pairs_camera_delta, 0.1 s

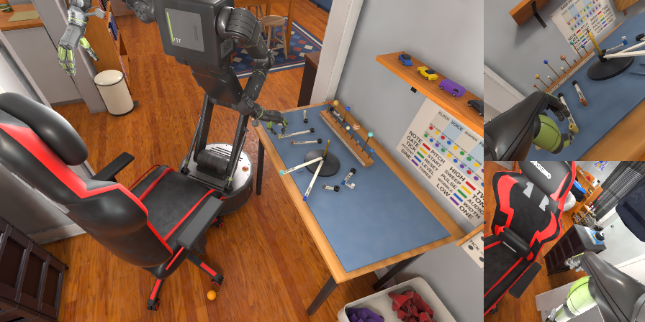R -610 -373 1012, 1 68 74, -44 66 -60, 96, tips 15 -12 123, 21 106 124, 4 106 125, -13 107 122, -28 104 102. L 181 -145 1283, 31 61 72, -94 30 15, 26, tips 15 -27 124, 24 -67 125, 6 -67 125, -10 -40 66, -21 -39 60. Base. Camera 1604, -1 -67 -74

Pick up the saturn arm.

R: position x=+0 y=+0 z=+0 rotation rx=+0.0 ry=-0.1 rz=+0.1 thumb thumb_x=+0 thumb_y=+0 thumb_z=+0 | L: position x=+2 y=+1 z=+0 rotation rx=-0.1 ry=-0.3 rz=-0.4 grip=+1 thumb thumb_x=+0 thumb_y=+0 thumb_z=+0 index index_x=+0 index_y=+0 index_z=+0 middle middle_x=+0 middle_y=+0 middle_z=+0 ring ring_x=+0 ring_y=+0 ring_z=+0 little little_x=+0 little_y=+0 little_z=+0 | base forward=+0 left=+0 turn_left=+0.0
